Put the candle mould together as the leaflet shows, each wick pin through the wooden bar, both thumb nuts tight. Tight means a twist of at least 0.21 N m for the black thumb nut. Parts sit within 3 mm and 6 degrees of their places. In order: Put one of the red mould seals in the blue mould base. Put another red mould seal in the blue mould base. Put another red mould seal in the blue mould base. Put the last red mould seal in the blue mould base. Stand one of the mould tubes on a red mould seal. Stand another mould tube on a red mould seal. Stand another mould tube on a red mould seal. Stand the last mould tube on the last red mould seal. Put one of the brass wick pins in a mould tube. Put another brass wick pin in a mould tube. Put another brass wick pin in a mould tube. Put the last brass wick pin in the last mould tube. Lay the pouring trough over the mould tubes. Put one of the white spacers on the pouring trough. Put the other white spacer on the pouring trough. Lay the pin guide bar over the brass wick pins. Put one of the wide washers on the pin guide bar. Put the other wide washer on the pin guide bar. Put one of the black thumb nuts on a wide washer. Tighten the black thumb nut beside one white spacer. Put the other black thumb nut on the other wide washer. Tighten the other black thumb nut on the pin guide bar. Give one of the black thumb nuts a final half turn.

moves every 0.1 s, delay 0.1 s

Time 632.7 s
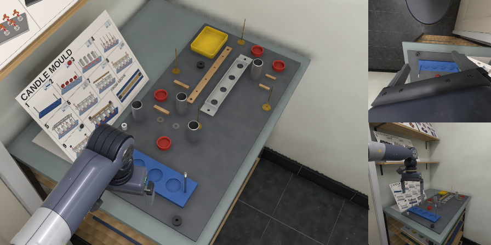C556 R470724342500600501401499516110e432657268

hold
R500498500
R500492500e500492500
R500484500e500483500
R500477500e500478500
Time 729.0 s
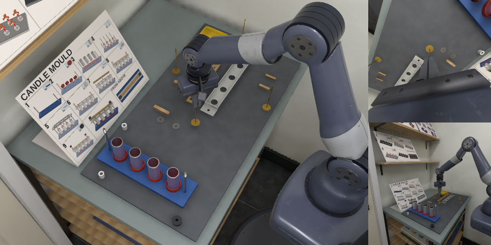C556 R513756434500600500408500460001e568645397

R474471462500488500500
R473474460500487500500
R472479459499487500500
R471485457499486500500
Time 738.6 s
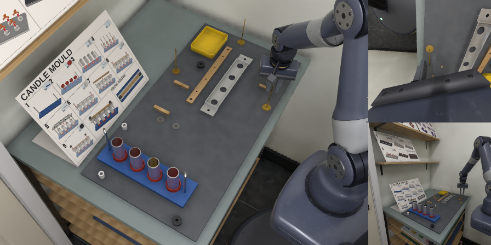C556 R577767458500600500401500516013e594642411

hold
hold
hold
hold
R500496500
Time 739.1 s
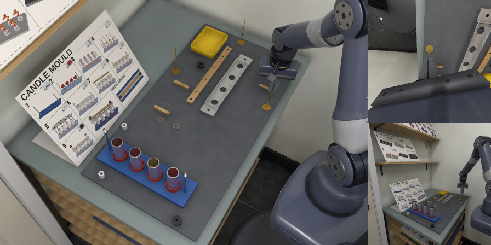C556 R577767458500600500401500516002e594642411

R499490499
R497482496500499500500
R493476492500497500500
R483476483500493500500
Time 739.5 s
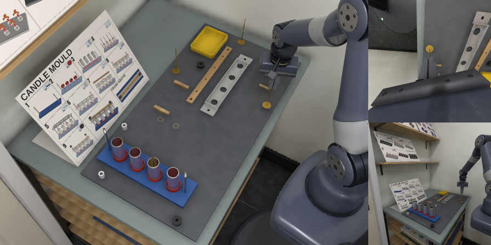C556 R576762457500600500401500515002e595640408

R473479474500490500500
R468481469499488500500
R466482468499487501500
R465482467499487501500
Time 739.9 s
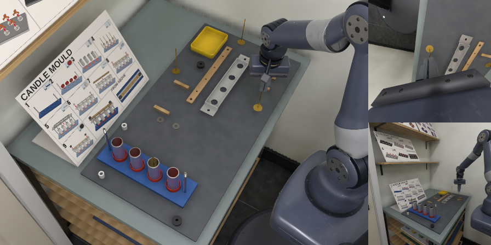C556 R564753446500600500400500499002e594636396

R465482466500487500500
R465483466500486500500
R464485465499486501500
R464487466499486501500
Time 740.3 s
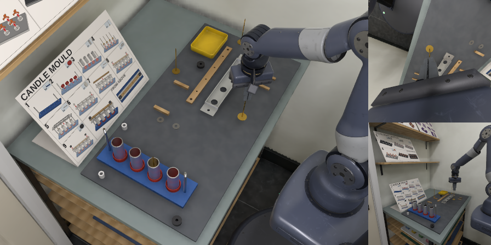C556 R549746432500600500402500479002e593633386

R464488466499486500500
R464490465499486500500
R463491465500486501500
R464493465500486501500
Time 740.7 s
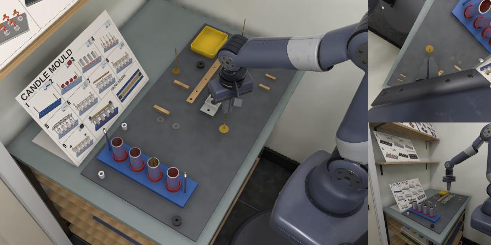C556 R533741417500600500409500459002e591633381

R463495465499486501500
R462498464499486500500
R463499465499486500500
R463499465499486501500
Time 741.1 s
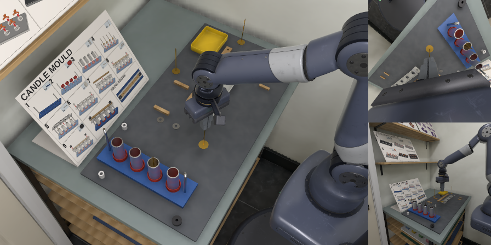C556 R518739401500600500420500441002e585634378

R464500465499486501500
R467500468500487500500
R470500472500488500500
R479500480499492501500
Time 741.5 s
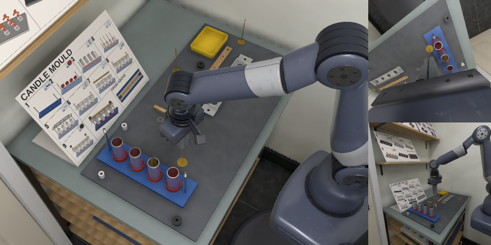C556 R502739387500600500433500426002e574637375

R487499487499495501500
R495499494
hold
hold
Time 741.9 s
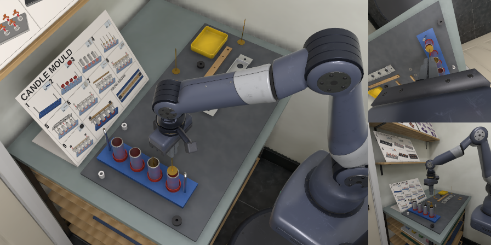C556 R497739382500600499438499421002e570639374

hold
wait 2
R502499501
hold
hold
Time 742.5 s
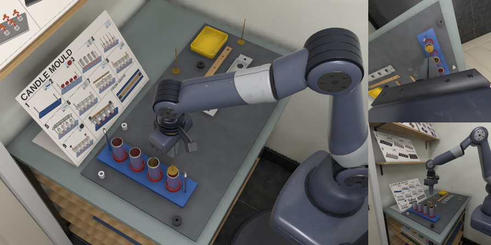C556 R497739382500600499438499421002e570639374

hold
R501501501
R501503501
R502504501
R502505501
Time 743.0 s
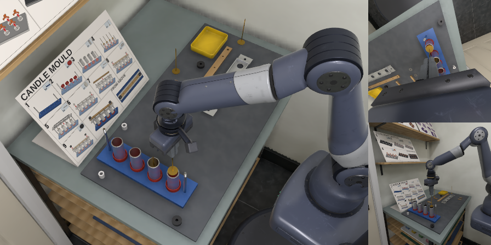C556 R497740382500600499438499421002e570639374

R501505501
R501505501
R501505501
R501505501
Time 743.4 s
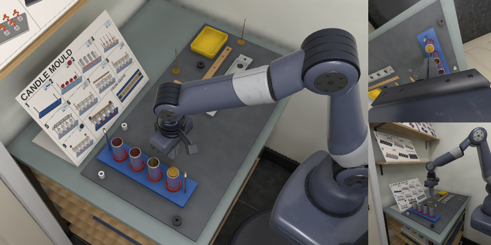C556 R498742383500600499438499421002e569640374

R501505500
R502504500
hold
hold
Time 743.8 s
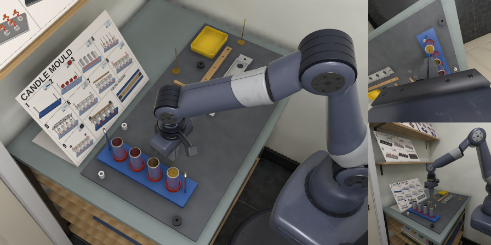C556 R498745382500600499438499421002e568640374

hold
R501506501
R500514501
R500519500
R501521500
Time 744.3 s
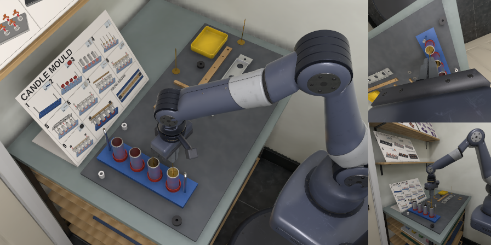C556 R497749383500600499438499421002e566641374

R501522500
R501521500
R501520500
R502518500
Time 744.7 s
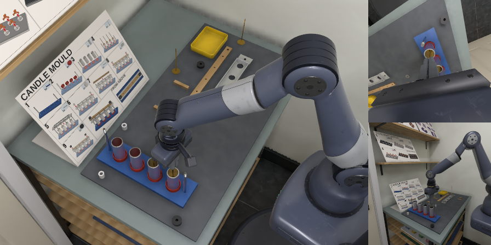C556 R497758382500600499438499421002e561644375

R502513500
R501508500
R501504501500499500500
hold
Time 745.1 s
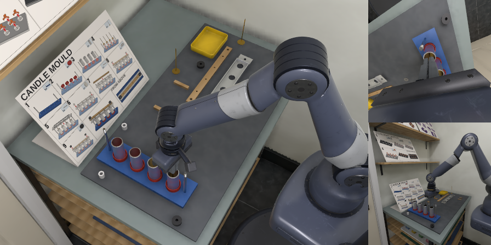C556 R498763382500600499438499421002e558646375

hold
hold
R501499500500500500510
hold
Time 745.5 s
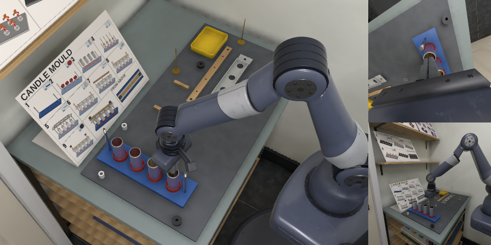C556 R498764382500600499439499421004e557647375

hold
hold
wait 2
R501495501
R501489501501501500500
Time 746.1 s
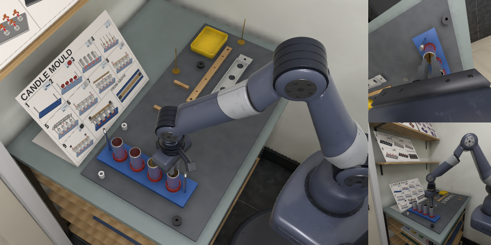C556 R498763382500600499439499421012e557647375

R501481503500502500500
R502477508500504500512
R502483518499509499500
R502492528499514499500
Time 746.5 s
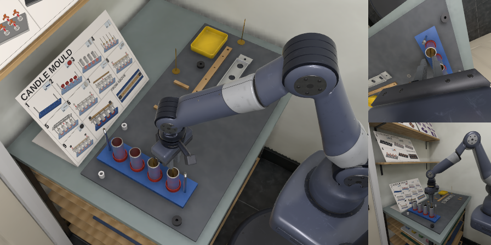C556 R498756385500600499435500424021e561644375

R502499534498517498500
R502500535498518498500
R502500535499518499500
R502500535499519499500
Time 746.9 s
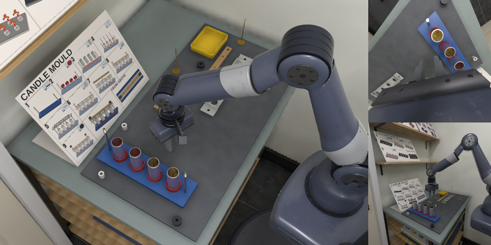C556 R498755399502600496418500443024e561645382

R502501535498519499500
R502501535498518499500
R502500535498518500500
R502500535498518500500
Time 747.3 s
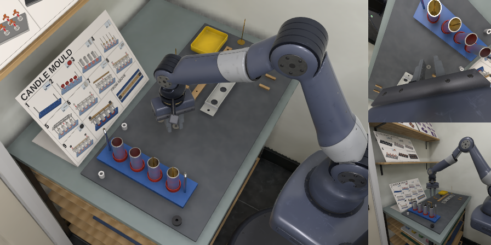C556 R498755414502600492405500468024e559648390

R501500535498518500500
R501500535498518499500
R501500534498519500500
R502500534498518500500
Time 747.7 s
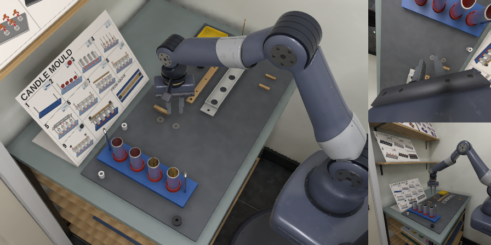C556 R498755429500599488400500495024e558652398

R502500535498518500500
R501500535498518501500
R500500534499518501500
R501500534499518501500
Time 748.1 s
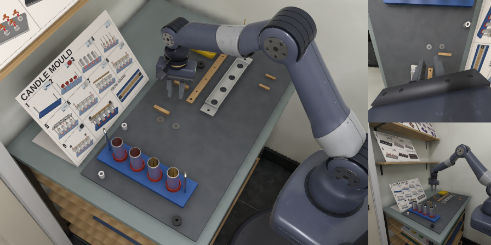C556 R498756444496599485403499522024e558656407

R501500534498518501500
R501500535498519501500
R501500535498519501500
R501500534499518501500
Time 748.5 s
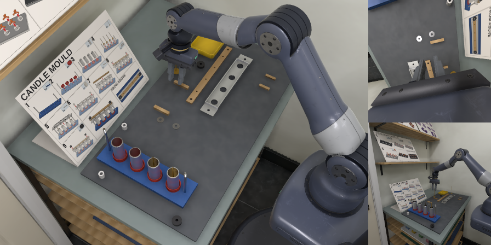C556 R497756460491598484413500549024e558662416

R501500534499518502500
R500500535499518502500
R500500536499518502500
R500500535499518502500
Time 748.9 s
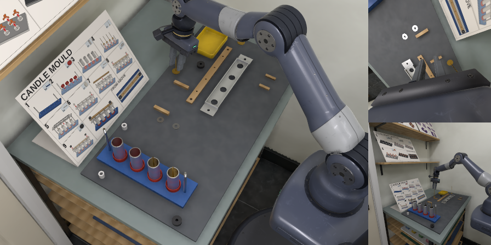C556 R497756475485598485429500570024e558669424

R501500535499518502500
R501500535499518502500
R501500533499517502500
R501500529499515502500
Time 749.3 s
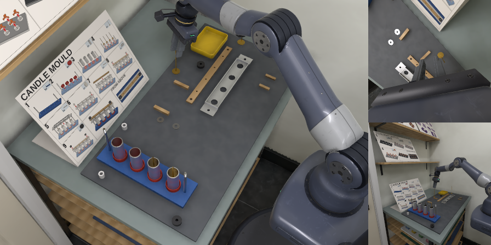C556 R497756491479597488451500587024e559678432

R500500521500511502500
R500499513500507501500
hold
R501500501
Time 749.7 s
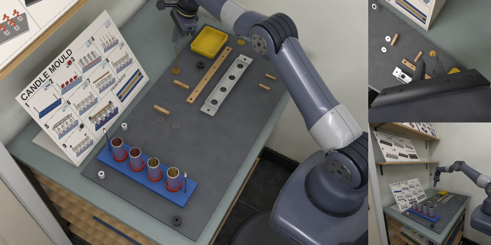C556 R497756499475596490464500593024e560686437

hold
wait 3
R500499498
R500498498
R500498498
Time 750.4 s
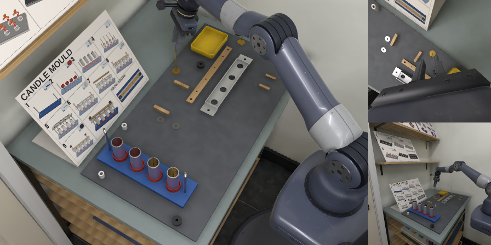C556 R497757499475596490464500593024e560686437

hold
hold
hold
R500507501
R499514502
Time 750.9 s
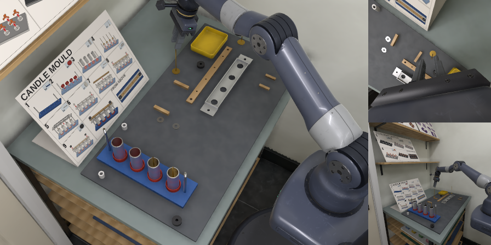C556 R496757499475596490464500593024e559686437

R500517501
R501516500
R501514499
R500512499
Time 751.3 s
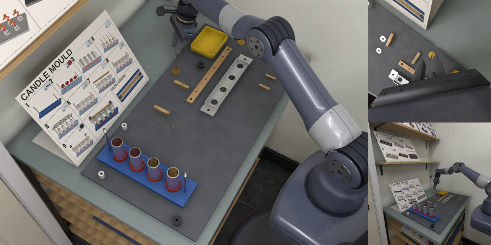C556 R496764499475596490464500593024e559689438

R500506499
hold
hold
R501499499500501500476
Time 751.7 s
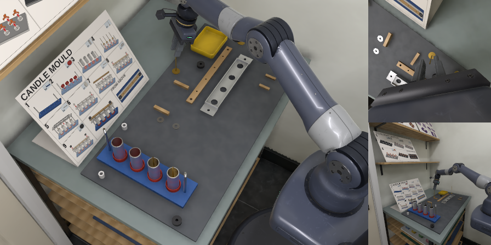C556 R496767499475596490464500593024e558691438

hold
hold
R501499500
hold
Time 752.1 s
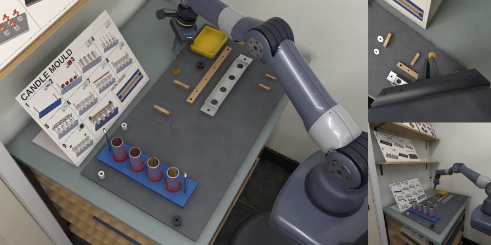C556 R496766499475596490465500593003e558690438

hold
hold
hold
R501495499
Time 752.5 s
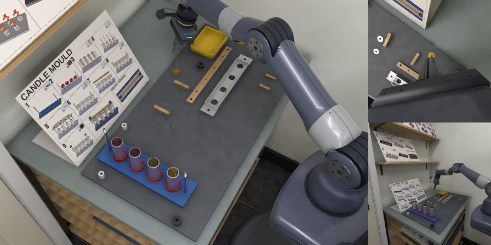C556 R496767499475596490465500593001e558691438

R500489498
R499480495501499500500
R496475489500498500500
R490475477500496500500
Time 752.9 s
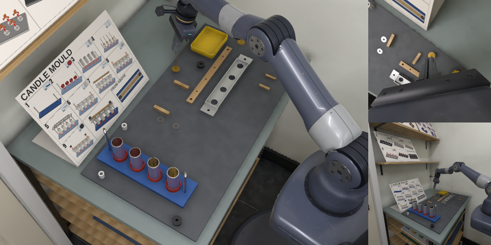C556 R495761498475596491464499593001e559688437

R484478465500494500500
R481478457500493500500
R481479456500493500500
R481480456500493500500
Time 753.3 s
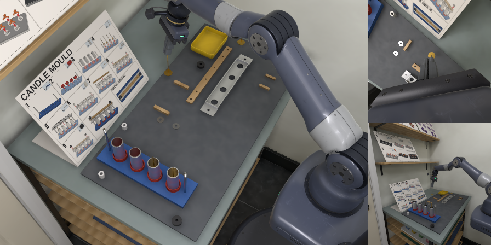C556 R488751483476597489456500590002e557677429

R480480455500492501500
R480482454499492500500
R480484454499492500500
R479486454500492500500
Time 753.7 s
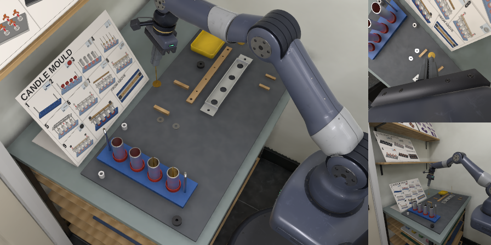C556 R480744463478596486446500584002e554668419

R480488454500492500500
R479490453500492500500
R479492453499493500500
R479494453499493501500
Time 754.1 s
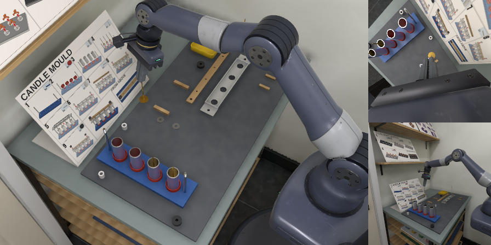C556 R470739443480597484436500577002e551664409

R480496453500492501500
R480498452500492500500
R480499453500492500500
R480499456500492500500
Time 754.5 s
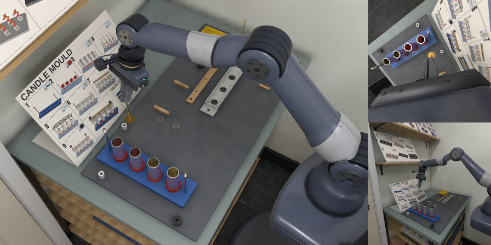C556 R461738422482597481428500569002e547663399

R483499460500493500500
R489499471499495500500
R493498483499497501500
R498498492
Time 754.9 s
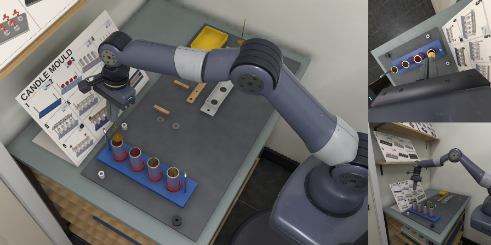C556 R454738408484596479421500562002e542665393

R501499498
hold
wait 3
R503499501
hold
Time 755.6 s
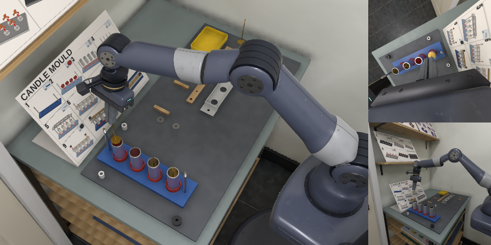C556 R454738406483596479421500562002e541665392

hold
hold
R501500500
R502502500
R502504500
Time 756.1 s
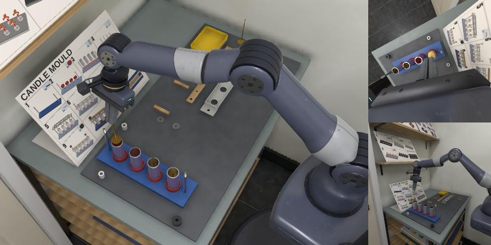C556 R454738407483596479421500562002e541665392

R502505501
R502505501
R502504500
R502504500
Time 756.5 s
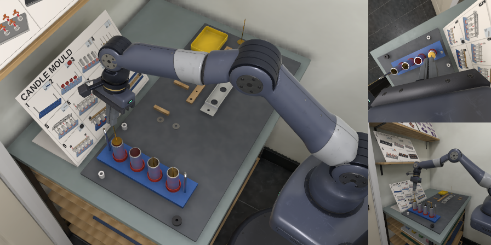C556 R454741407483596479421500562002e541665392

R502505500
R501505500
R501503500
hold
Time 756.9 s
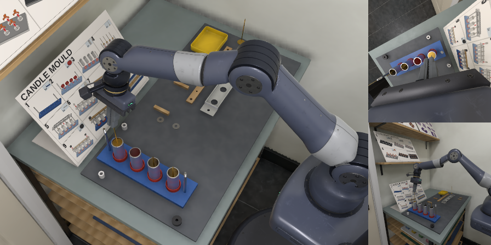C556 R454743407483596479421500562002e541666392

hold
hold
R502505500
R501513500
